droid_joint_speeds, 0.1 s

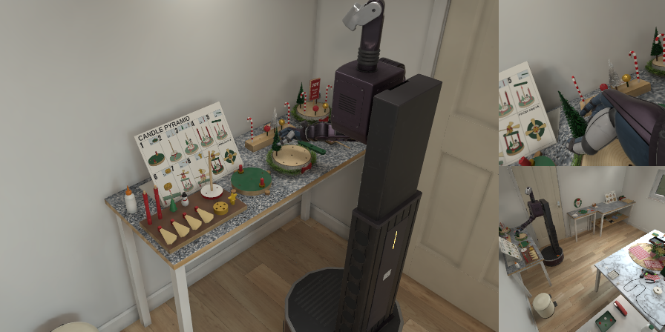R joints 1 27 -39 106 -20 -30 119, 462 -27 907, 43 78 -47, 87 -49 -2, 27, tips 12 12 105, 13 67 105, 5 37 62, -8 34 55, -18 33 50. Torso joints 786. Base. Camera -744 1185 1949, 62 -54 -57, -66 -75 -1

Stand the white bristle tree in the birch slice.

[-0.06, 0.11, 0.04, 0.12, 0.05, -0.01, 0.01, 0.66, 0.000, 0.000, 0.000, 0.000, 0.000, 0.000, 0.000, 0.000, 0.000, 0.000, 0.000, 0.000, 0.000, 0.000, 0.000, 0.000, 0.000, 0.000, 0.00]
